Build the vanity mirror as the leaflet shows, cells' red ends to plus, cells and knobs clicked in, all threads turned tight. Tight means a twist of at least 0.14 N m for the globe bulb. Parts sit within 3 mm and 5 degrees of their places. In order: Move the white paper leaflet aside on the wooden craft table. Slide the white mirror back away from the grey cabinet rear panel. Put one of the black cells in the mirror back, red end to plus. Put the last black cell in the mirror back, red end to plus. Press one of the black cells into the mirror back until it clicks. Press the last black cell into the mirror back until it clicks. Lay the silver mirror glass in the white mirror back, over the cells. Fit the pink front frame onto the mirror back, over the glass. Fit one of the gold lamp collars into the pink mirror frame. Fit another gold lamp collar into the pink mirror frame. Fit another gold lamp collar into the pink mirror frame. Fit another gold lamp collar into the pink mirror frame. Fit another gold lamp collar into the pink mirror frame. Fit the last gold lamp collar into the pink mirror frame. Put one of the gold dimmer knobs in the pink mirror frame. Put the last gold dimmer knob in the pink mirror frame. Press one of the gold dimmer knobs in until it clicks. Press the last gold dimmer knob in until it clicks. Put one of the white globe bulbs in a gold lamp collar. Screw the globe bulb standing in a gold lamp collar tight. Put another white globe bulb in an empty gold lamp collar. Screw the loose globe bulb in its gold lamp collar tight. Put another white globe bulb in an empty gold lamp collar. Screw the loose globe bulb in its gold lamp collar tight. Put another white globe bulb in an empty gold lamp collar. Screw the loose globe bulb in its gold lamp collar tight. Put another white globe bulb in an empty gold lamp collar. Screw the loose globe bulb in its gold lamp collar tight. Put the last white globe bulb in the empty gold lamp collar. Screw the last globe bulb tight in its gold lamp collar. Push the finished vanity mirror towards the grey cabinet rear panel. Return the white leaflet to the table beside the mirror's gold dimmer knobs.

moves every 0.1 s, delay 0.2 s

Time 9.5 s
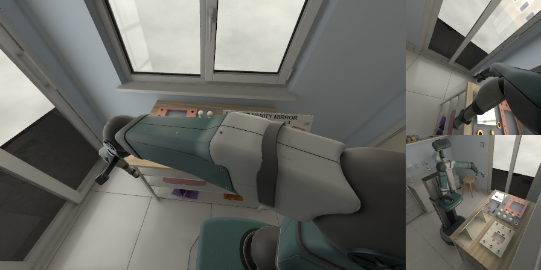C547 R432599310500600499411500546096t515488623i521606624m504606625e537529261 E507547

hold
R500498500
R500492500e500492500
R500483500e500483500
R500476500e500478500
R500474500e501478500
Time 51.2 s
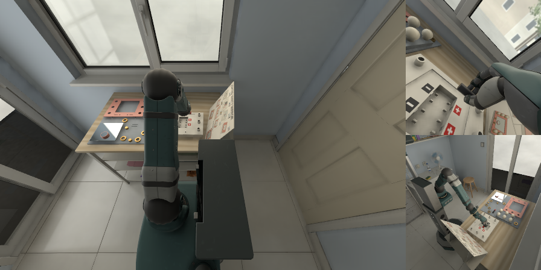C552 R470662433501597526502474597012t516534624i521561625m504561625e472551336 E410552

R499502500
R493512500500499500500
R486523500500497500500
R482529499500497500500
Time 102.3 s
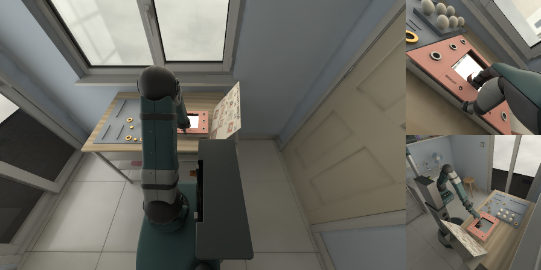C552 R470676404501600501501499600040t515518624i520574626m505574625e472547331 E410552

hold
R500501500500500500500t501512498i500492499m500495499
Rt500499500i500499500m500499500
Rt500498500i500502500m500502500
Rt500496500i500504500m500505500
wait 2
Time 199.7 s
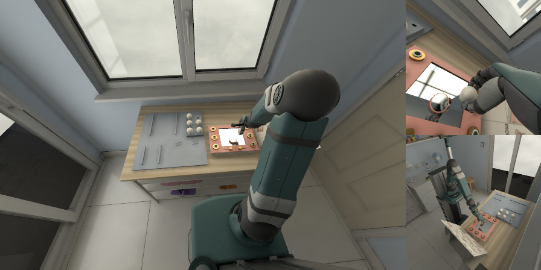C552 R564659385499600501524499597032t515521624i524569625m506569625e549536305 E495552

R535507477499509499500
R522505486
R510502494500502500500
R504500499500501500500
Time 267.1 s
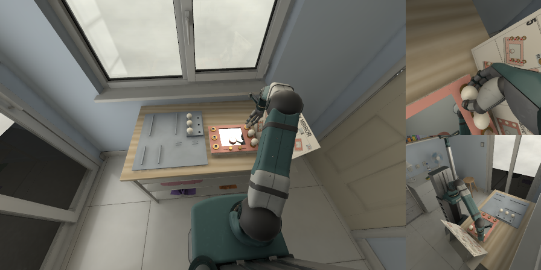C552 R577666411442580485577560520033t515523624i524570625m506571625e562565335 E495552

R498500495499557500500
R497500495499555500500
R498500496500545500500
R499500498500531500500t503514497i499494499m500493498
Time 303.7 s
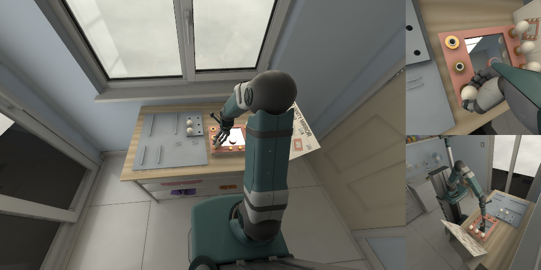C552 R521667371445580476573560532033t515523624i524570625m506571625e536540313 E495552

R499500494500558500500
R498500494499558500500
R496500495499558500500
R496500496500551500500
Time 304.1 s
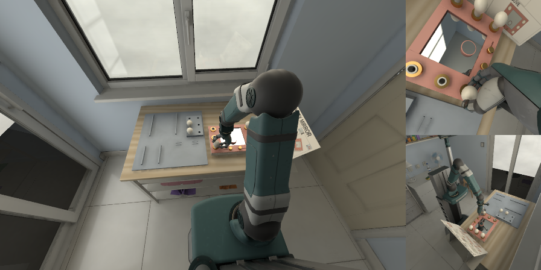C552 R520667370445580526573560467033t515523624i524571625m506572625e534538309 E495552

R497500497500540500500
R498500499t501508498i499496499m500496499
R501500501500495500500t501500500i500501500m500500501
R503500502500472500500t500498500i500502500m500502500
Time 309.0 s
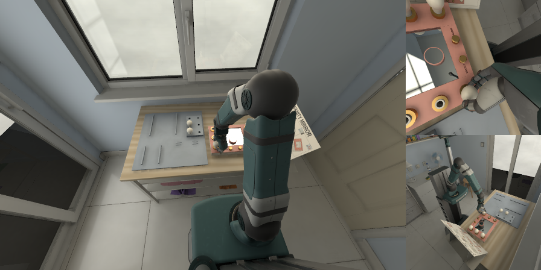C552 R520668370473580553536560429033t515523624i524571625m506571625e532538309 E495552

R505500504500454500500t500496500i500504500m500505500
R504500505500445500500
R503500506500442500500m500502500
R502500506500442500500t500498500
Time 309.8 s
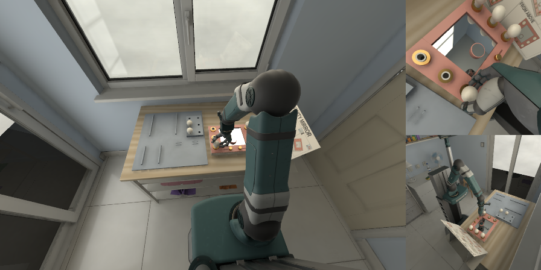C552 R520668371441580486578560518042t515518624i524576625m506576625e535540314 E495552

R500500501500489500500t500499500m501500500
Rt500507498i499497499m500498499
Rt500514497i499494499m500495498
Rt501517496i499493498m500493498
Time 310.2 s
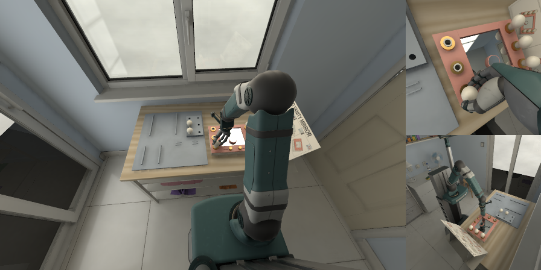C552 R521668371449580469568560541034t516522624i524571625m506571625e536541315 E495552

R500500499500506500500t501521494i499490497m500491497
R502500498500517500500t501524493i498489497m500489496
R502500497500525500500t502526492i498488497m499488496
R502500496500528500500t503529491i498487497m499486496
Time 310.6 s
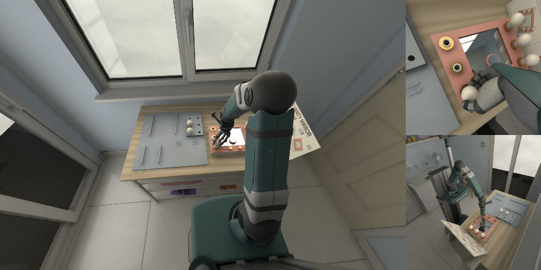C552 R521668371444580477574560530032t515523624i524570625m506571625e536541314 E495552

R501500496500528500500t503532489i498485496m500484495
R501500497500526500500m500485495
R501500497499525500500
R500500496499525500500t506533488
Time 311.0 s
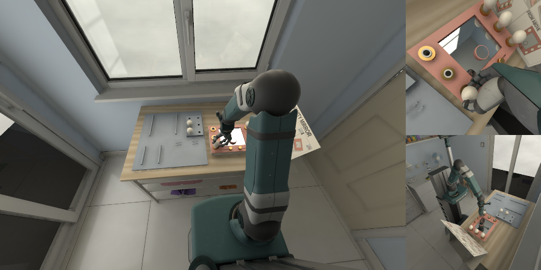C552 R521668371440580498580560503032t513523624i524569625m506571625e535539312 E495552

R499500496500525500500
R499500496500524500500
R498500496499524500500
R498500496499525500500t511532488i497487496m499483494
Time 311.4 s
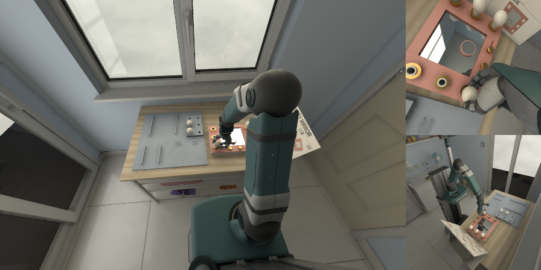C552 R521668371443580519576560475031t510524624i525568625m507572625e535539310 E495552

R498500496500525500500
R498500496500525500500
R498500497500519500500t514531489
R499500499500510500500
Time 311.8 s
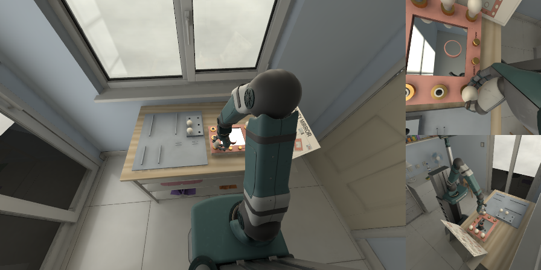C552 R521668370453580538562560450030t508525623i525569625m506572625e533538309 E495552

Rt516531489i496485496
hold
Rt517532488
R500501501500504500500t518537485i496482494m499482493
R500501500500510500500t518538484i496481494m499481492
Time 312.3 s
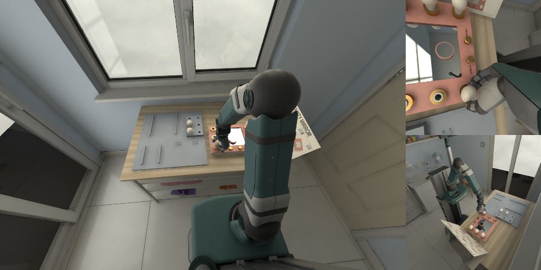C552 R520668370456580541558560445030t508525623i525569625m506571625e533538309 E495552

R499501500500514500500t519538484
R499501500500515500500t520539483m500482493
R499500501500512500500t521539483i496481494
R501501502501507500500m501485494
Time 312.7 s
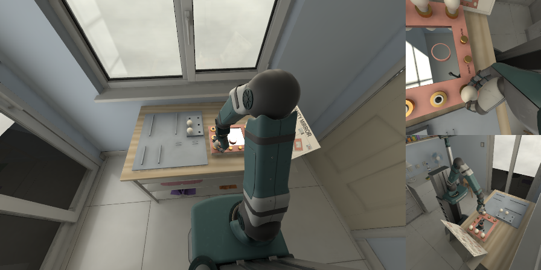C552 R520668370462580546551560438028t508525623i524569625m505568624e532538309 E495552

hold
hold
Rt522539482i496480493
Rt513521494i498490497m500492497
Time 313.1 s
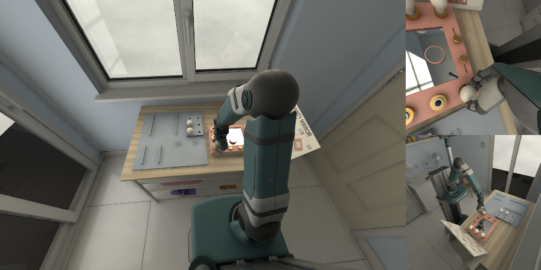C552 R520667370466580549546560434028t508525623i524569625m505568624e532538309 E495552

Rt499500500i500499500m500499500
Rt500498500i500502500m500502500
Rt501496500i500504500m500505500
Rt504489500i500511500m500511500
R499500500t507490501m501512501
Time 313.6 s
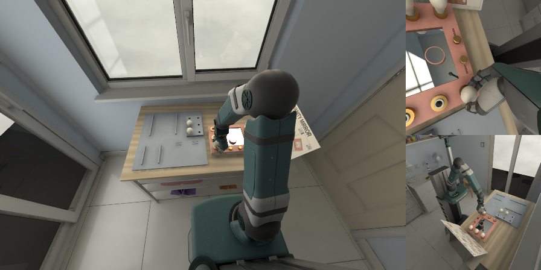C552 R520668370466580550545560434036t507521623i525573625m505572624e532538309 E495552

Rt506494501i499504500m501507501
Rt504500501m501500501
Rt502502500
hold
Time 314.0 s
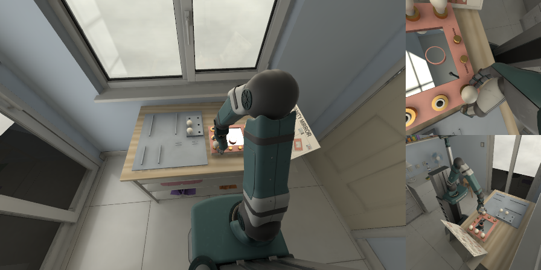C552 R520668370466580550545560434052t514513624i524579625m506581625e532538309 E495552

hold
R504486494500501500500t501499500
R508472489
R507471491500500500500m500501500
R502478498501496500500
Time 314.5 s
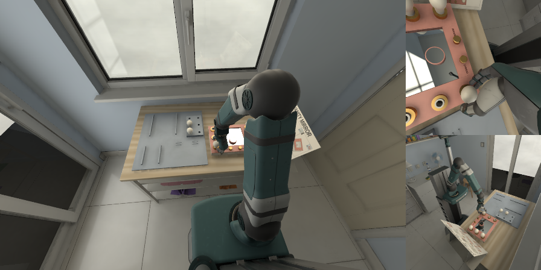C552 R521664368467580550544560434049t515515624i524579625m506579625e534535302 E495552

R494486509503486500500
R489491517506474500500
R484496525508463499500
R480500531510457498500
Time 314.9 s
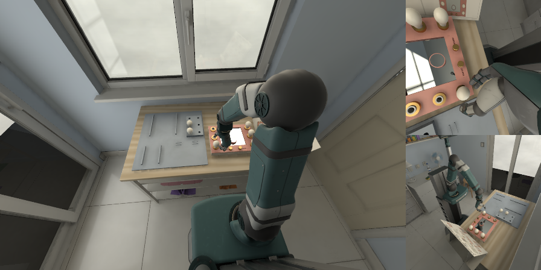C552 R520655369459578548553562443050t515514624i524579625m506580625e535533298 E495552

R478501533512454496500
R477501533513453495500
R475501533513453493500
R475501533513454492500
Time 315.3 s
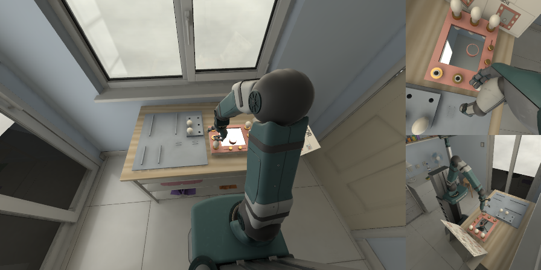C552 R510655383437575522577564503050t515514624i524579625m506580625e533536305 E495552

R475500532513454490500
R474499532514454489500
R473499531515455488500
R473500531515456486500
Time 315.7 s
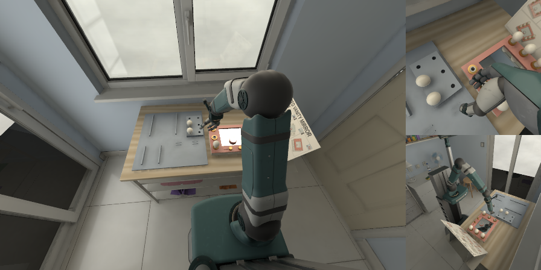C552 R501655393441581497566550556050t515514624i524579625m506580625e529541313 E495552

R472500530516456485500
R472499529516457484500
R471499528517457483500
R472501528517459482500
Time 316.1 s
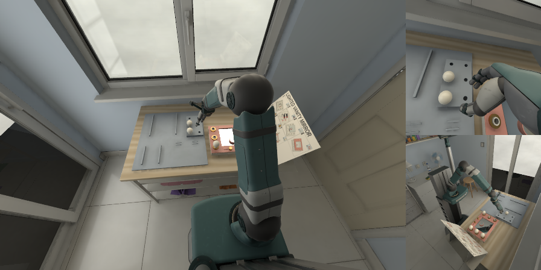C552 R491656406467593485522523595050t515514624i524579625m506580625e524547320 E495552

R473503527515466484500
R476505524512475488500
R484504514507486494500
hold
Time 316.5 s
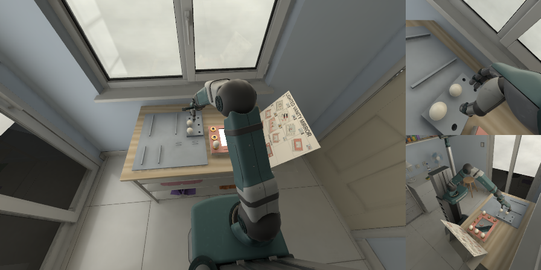C552 R481656418496600496472503596050t515514624i524579625m506580625e519554326 E495552

hold
hold
R496513499
R494525498500499500500
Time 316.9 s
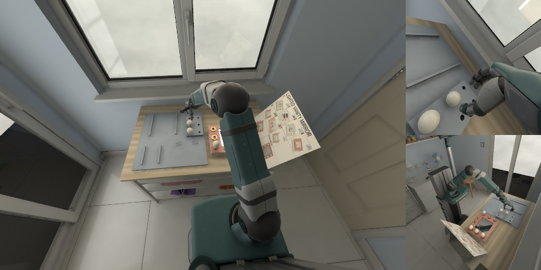C552 R478657421500600500464500593050t515514624i524579625m506580625e518555327 E495552

R494529498
R496526498t500505500i500495500m500495500
R498523498500500500500
R499520499t500505500m500495500
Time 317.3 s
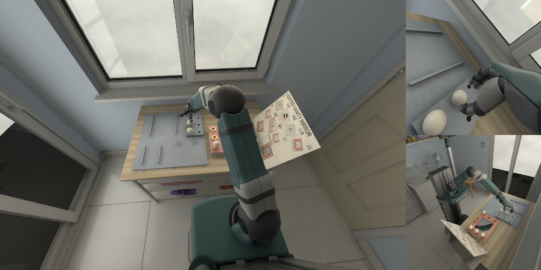C552 R476666420500600500463500593050t515514624i524579625m506580625e515560330 E495552

R500512500t500504500i500496500m500495500
R500504500t500504500i500496500m500495500
Rt500504500i500496500m500495500
Rt500499500i500501500m500495500
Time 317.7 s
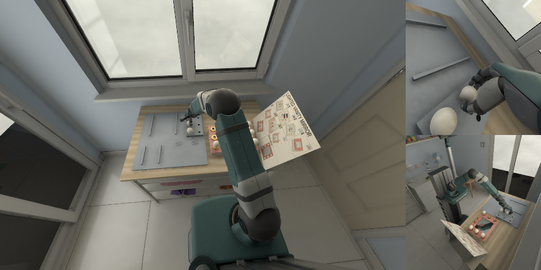C552 R476673420500600500463500593038t515520624i524573625m506573625e514563332 E495552

Rt500503499i500499500m500499499
Rt500510498i499497499m500497498
Rt501514497i499494499m500496498
Rt501510499i500496500m500496499
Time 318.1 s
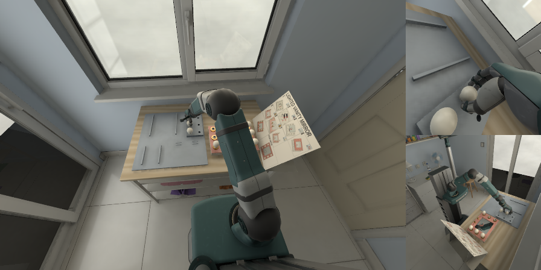C552 R475673420500600500463500593035t515521624i524571625m506570625e514563332 E495552

R500499500i500495500m500495499
R500494500
R500490500t501511498i499494499m500493499
R500487500t501512497i499494498m500493498
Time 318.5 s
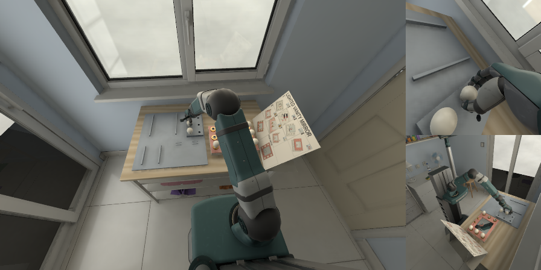C552 R476673419500600500463500593034t515522624i524571626m506570625e515563332 E495552

R500485500t501513497
R501478499i499494499
R504470498
R514466490500502500500t501514497
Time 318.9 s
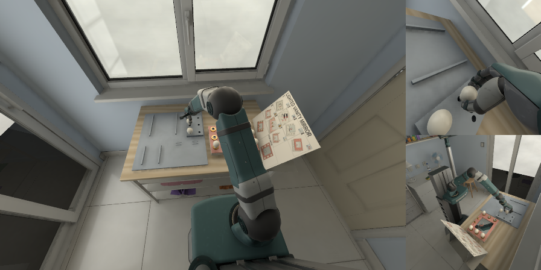C552 R476666419500600500463500593033t515522624i524570625m506569625e516559329 E495552

R525469482500503500500
R538483472499505500500t501515497i499493498m500493498
R548498466499506500500t501516497
R553506463499507500500
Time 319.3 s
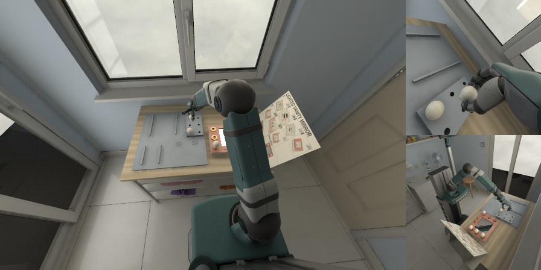C552 R485654412500600500467500595033t515522624i524570625m506569625e522548321 E495552

R553507462499508500500
R550507465500508500500
R545508469500508500500
R537510476499507499500
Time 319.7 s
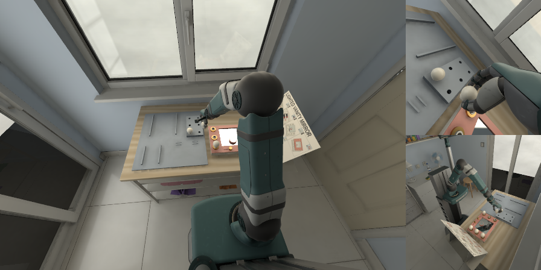C552 R507657397499600500478500598033t515522624i524570625m506569625e530539311 E495552

R528511482499505499500
R516507490
hold
hold
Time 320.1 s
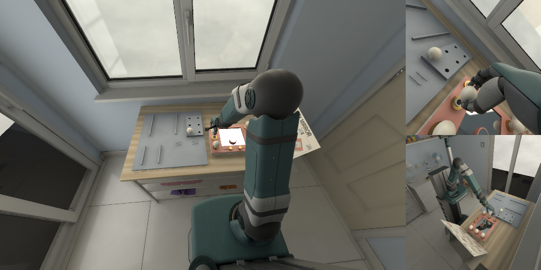C552 R518660389500600500486500599033t515522624i524570625m506569625e534537308 E495552

hold
hold
R500505500
R500509499
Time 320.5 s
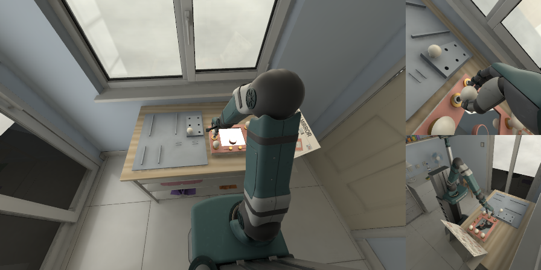C552 R518660389500600500485500599033t515522624i524570625m506569625e534537308 E495552

R500508499
R500505499
R500504500
R500504500
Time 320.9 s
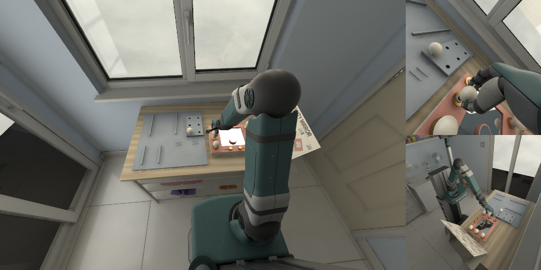C552 R518663388500600500485500599033t515522624i524570625m506569625e534539311 E495552

R500504501
R500504501
R500503501
hold
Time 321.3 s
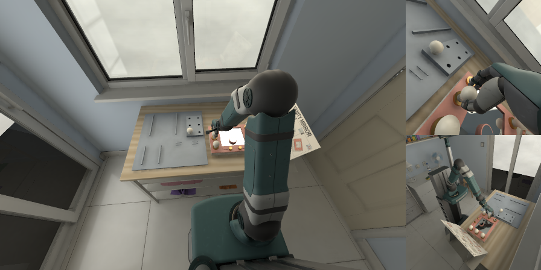C552 R518665389500600500485500599033t515522624i524570625m506570625e534540312 E495552

hold
R500501500t500508499i500496500m500496499
Rt500499500i500499500m500499500
Rt500498500i500502500m500502500
Rt500496500i500504500m500504500
Rt500495500i500507500m500508500
Ri500505500
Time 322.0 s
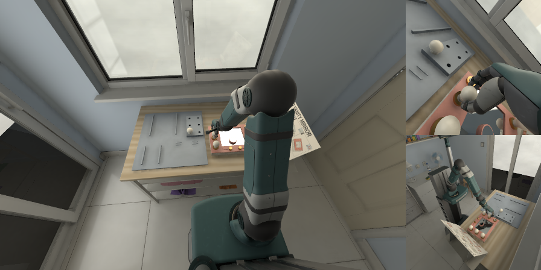C552 R518666389500600499485501599038t515519625i524573625m506572626e534540312 E495552

Rt500498500m500503500
hold
R499500501496495496500
R498501502489486490500t500501500
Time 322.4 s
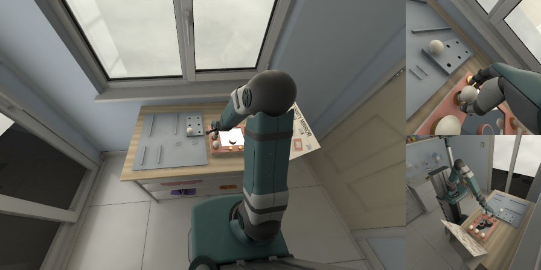C552 R518666389501600499485501599047t515516625i524578625m506578626e534540312 E495552

R496501503482477485500
R496501503479472484500
R496501503478469485500
R496501503477468487500
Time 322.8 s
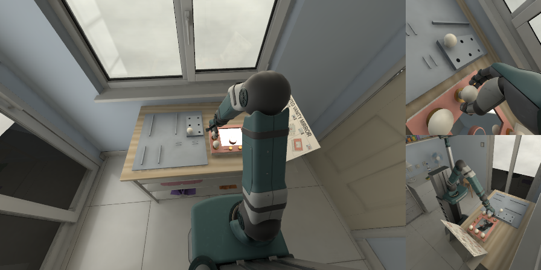C552 R518666389522596481460527588046t515516625i524578625m506578626e532543316 E495552

R496501502478471490500
R497501501481475493500
R499501499487477496500t500501500i500499500m500499500
R499501498494476498500
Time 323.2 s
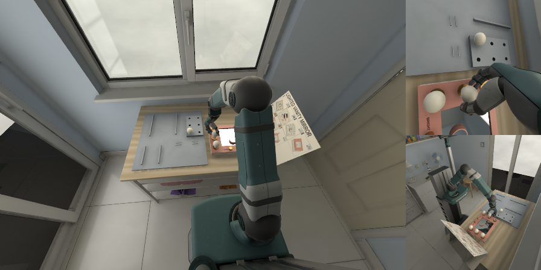C552 R518666389547582468436557551046t515516625i524578625m506578626e528551326 E495552

R499500497498469499500
R499500495500458500500
R499500494500450500500
R500499494500448500500
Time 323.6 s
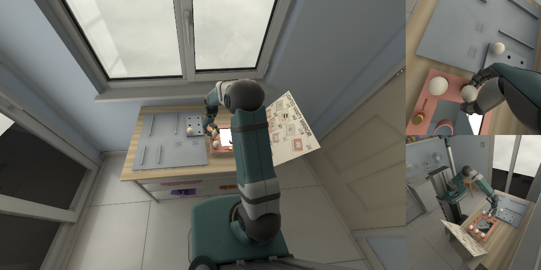C552 R518666389559580489421560514045t515517625i524577625m506577626e526552326 E495552

R501500494500448500500
R503500495500447500500
R503500496500453500500t500505500i500495500m500494500
R503500497500463500500
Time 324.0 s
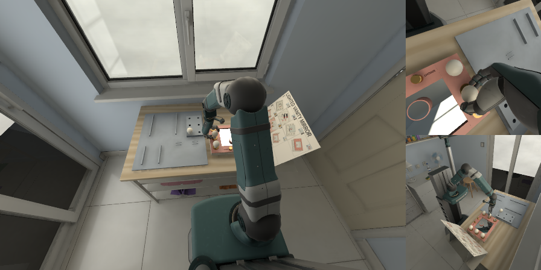C552 R518666388547580538438560449044t515517625i524577625m506576626e526548322 E495552

R502500498500477500500t500505500i500495500m500494500
R501500499500490500500t500505500i500495500m500499499
Rt500503500i500498500m500497499
Rt500509498i499496499m500494498
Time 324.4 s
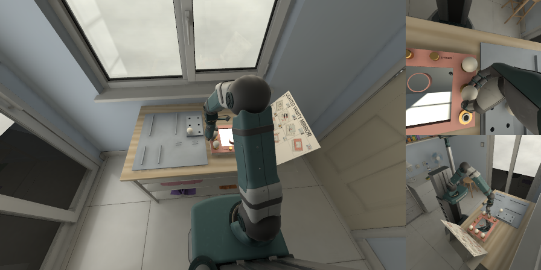C552 R518666388534580550455560434035t516522625i524572626m506572626e526547320 E495552

R501500501t500513497i499494499m500492498
R500500501500507500500
R499500502500518500500t501514497i499492499m500490498
R498500503500531500500t502516496i499491498m500489497
R498500505500545500500t502518496
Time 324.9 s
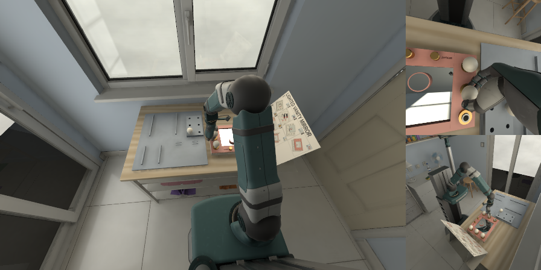C552 R518666388537580547450560438033t515523625i524571626m506572626e526547321 E495552

R498500506500554500500t502519495i499490497m500488496
R499500507500557500500
R501500507501558500500
R502500507501558500500
